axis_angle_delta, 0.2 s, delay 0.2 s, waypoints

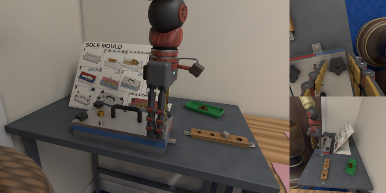R 439 -210 79, 0 0 -100, -97 22 0, 44. Camera 17 -252 320, 92 19 -35, 21 -98 3

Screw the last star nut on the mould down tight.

position: 0.0 0.0 0.0; rotation: 0.00 0.00 1.00 50.0; gripper: 2.3
